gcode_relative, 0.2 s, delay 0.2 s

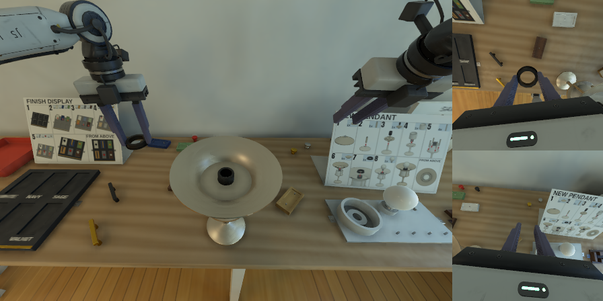R 533 -311 343, 57 -5 -82, -10 -100 0, 36. L 534 255 275, 1 0 -100, 19 -98 0, 54. Base. Head 0 39. Camera 156 0 540, 78 0 -63, 0 -100 0

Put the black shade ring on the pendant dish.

T2 G91 G1 X-17.3 Y-39.7 Z18.0 A-0.4 B-0.1 C4.0 S43.9
